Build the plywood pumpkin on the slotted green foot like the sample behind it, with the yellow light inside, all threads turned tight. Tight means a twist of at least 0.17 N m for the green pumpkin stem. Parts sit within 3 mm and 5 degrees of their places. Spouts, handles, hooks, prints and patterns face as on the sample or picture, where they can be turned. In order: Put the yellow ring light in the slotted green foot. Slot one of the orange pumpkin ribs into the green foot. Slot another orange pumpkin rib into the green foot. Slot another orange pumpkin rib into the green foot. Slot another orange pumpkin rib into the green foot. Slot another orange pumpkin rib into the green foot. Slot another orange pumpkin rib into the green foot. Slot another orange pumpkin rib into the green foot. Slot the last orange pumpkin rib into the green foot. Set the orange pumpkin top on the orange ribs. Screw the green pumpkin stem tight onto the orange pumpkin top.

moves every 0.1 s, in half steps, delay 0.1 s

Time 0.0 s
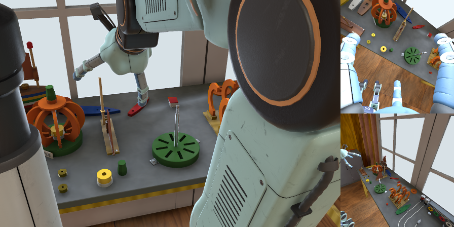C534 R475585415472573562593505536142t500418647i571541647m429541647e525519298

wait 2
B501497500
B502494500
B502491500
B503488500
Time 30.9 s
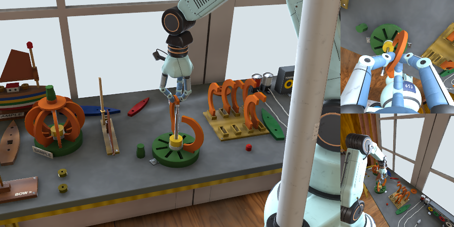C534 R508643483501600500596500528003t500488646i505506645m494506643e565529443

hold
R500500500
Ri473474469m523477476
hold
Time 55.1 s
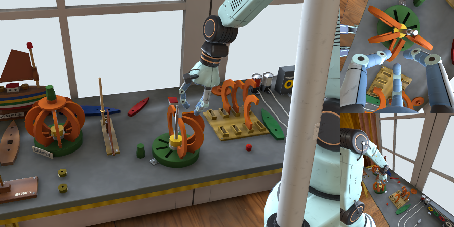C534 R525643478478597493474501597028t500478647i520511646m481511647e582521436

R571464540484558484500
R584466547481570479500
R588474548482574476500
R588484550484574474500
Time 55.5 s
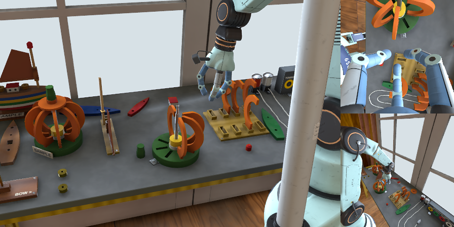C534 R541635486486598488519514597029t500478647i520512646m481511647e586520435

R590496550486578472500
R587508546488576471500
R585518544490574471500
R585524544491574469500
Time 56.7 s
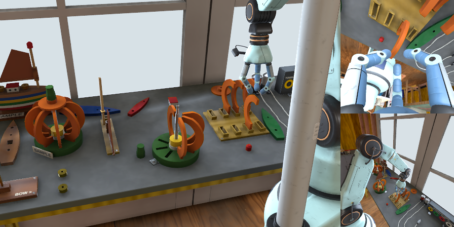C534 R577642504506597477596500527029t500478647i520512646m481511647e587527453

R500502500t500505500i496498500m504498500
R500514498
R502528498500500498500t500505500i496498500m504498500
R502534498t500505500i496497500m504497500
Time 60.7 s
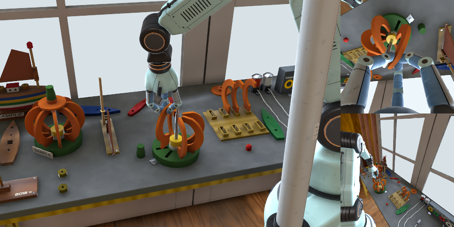C534 R503642462511597521414499551003t500487645i506505643m496505645e562527432

R506516499
Rt500530479m532479466
hold
hold
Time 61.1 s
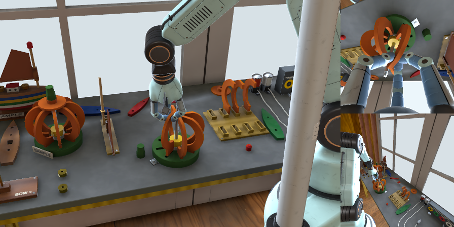C534 R504644462511597521413499549003t500487645i506506643m496505645e561528432

R498500500
R496504501
R496506501500504500500
R496508501
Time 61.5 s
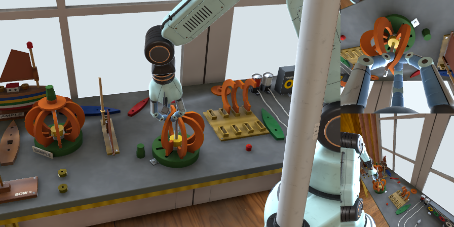C534 R503644462511597521413499550003t500487645i506506643m496506645e560528432

R498510500
R502510500498500502500
R504510501
R504510501500500502500
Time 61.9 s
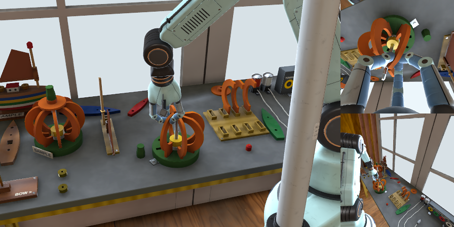C534 R503647462511597521414499551003t500487645i506506643m496506645e559528433

R502512500500500502500
R500512500
R500512500
R500510500
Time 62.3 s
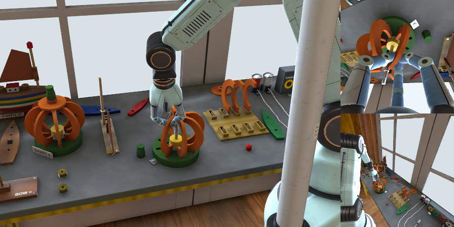C534 R503649462510597521414498551003t500487645i506506643m496506645e558529433

R500510500
hold
hold
Rt500523486i477485480m525482476
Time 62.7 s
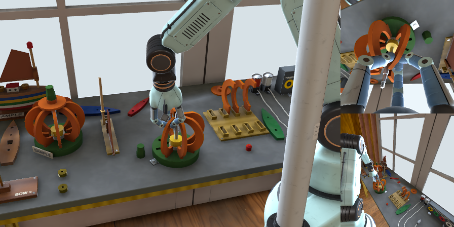C534 R503650462510597521414498551004t500486645i506506644m495506645e558529434

Rt500508496i491494495m510493494
Rt500499500i501500500m499500500
Rt500497500i502502500m498501500
Rt500496500i503502500m497502500
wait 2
Rt500501500i503501501m494502500
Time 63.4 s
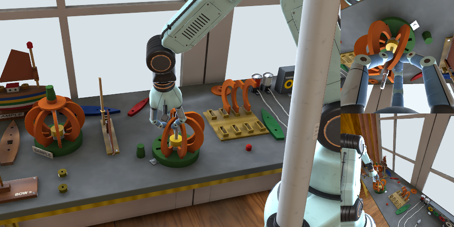C534 R503650462510597521414498551012t500482646i509508644m492508645e558529434

R500496500t500500501i505501502m493502501
R498484498i505501502m493501501
R497468496t500496501i507503502m493502501
R498444502496496499500t500496500i506502501
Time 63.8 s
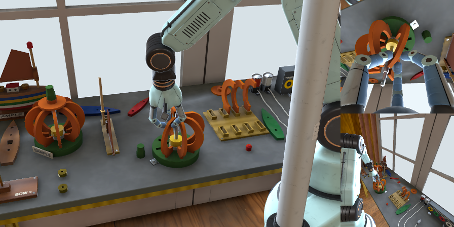C534 R503645462510597520414498550023t500480647i516510646m484510646e560528433

R505426518490490497500m496502500
R520426552481482495500
R540440583473472492500t500499500i501501500
R557466601467468493500
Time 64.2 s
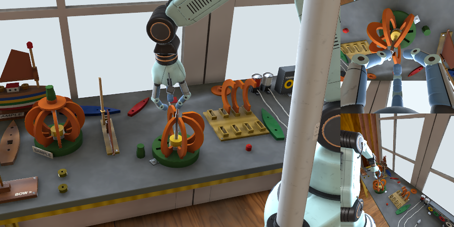C534 R508632471511599509408507539028t500478646i519511646m481512646e568525435

R566490606467466493500
R568504605467464495500
R570510605465466497500
R572510607465466499500
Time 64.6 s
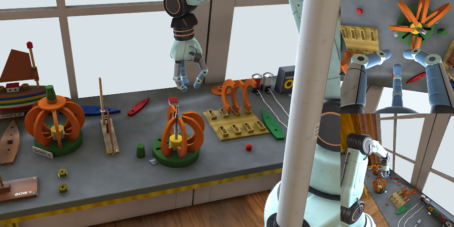C534 R523631493515598486402516511029t500477646i519511646m481512646e568530448

R572512607468466501500
R572514605468468503500
R574518605468470505500
R575522600469470507500
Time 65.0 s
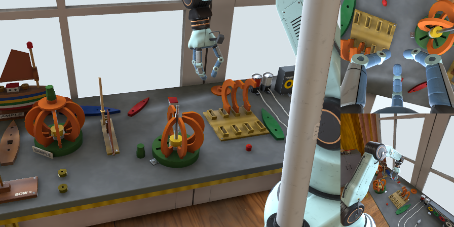C534 R541634518518591463402512481029t500477646i519511646m481512646e567542468

R573524597469472507500
R565526586473476506500
R554526569479480505500
R537524545484486504500
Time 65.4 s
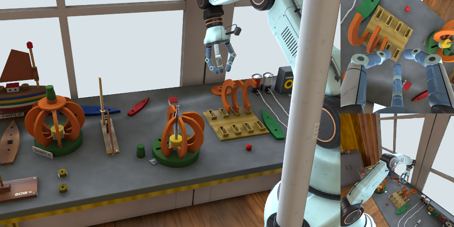C534 R553638533520584450406502465029t500477646i519511646m481512646e570562486

R520520523492492503500
R505510507
hold
hold
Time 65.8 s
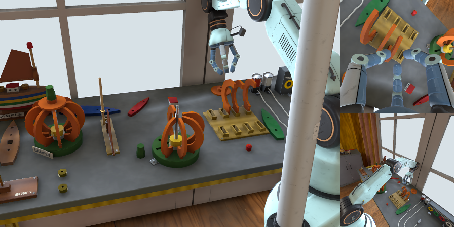C534 R556641536521583448407499462029t500477646i519511646m481512646e571567490

hold
R500514500
R500530500500500498500t500505500i497498500m504497500
R500542500
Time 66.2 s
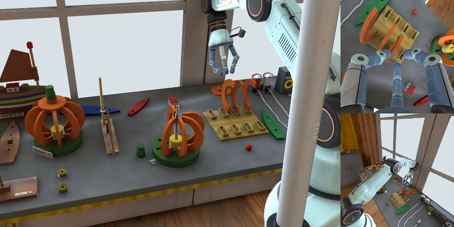C534 R556644536521583448407500462028t500478647i519511646m481511646e570568490

R500546500t500505500i497498500
R500542500t500505500i496498500m504498500
R500534500t500505500i496498500m504498500
R500520498t500505500i496498500m504498500
